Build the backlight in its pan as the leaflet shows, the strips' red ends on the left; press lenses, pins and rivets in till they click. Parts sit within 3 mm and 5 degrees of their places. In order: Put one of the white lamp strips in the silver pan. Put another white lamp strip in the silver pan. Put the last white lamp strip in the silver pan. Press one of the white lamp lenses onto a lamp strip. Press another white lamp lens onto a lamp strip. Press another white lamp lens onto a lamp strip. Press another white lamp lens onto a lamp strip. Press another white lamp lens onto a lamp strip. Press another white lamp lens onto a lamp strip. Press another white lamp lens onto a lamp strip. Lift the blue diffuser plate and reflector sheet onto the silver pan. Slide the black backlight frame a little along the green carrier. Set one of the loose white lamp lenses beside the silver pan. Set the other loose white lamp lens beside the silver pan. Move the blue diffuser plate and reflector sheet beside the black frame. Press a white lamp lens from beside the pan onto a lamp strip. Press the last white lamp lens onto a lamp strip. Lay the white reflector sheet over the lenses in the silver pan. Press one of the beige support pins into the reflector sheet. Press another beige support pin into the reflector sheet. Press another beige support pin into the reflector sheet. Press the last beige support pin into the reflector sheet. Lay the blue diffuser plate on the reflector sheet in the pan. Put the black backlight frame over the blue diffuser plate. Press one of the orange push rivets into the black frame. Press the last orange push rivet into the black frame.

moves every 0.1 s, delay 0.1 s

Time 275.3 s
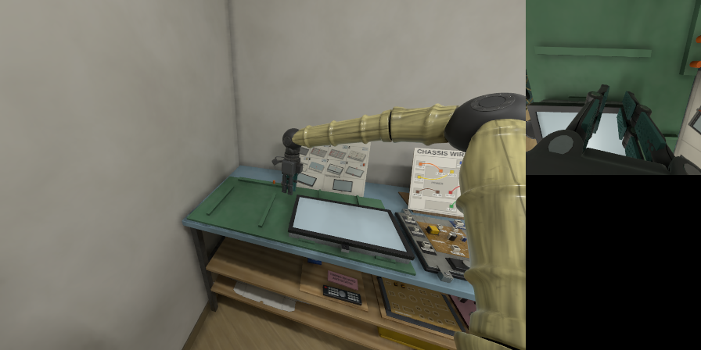C527 R526604424499600500554500584026e605516339 E492527

hold
hold
hold
R497501507500503500500
R495503517500507500500
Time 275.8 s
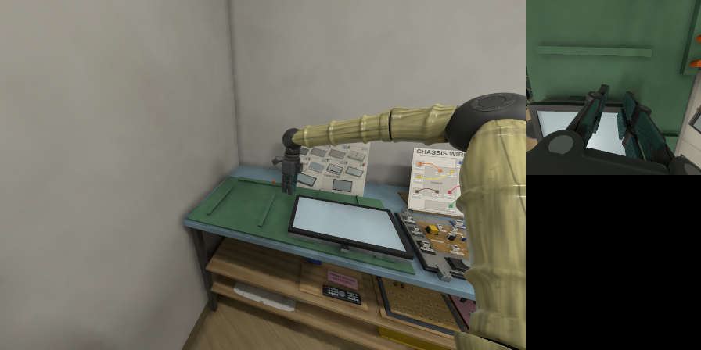C527 R525604424499600500554500584026e605516339 E492527

R491506529500512500500
R489507538500515500500e470510520
R488508541500517499500e467513522
R488508543501518499500e464515523
R487508543501517500500e462516522
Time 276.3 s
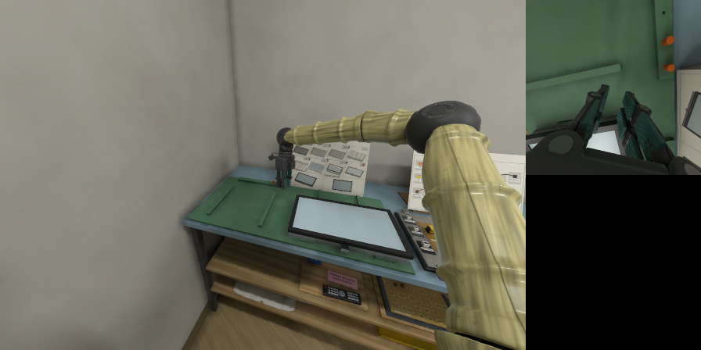C527 R520608443500600499574501567026e592520348 E492527

R487508543501517500500e461519521
R487508544501518499500e460523520
R488508544501518499500e458527520
R487508543502517499500e455530519
R488508540502516499500
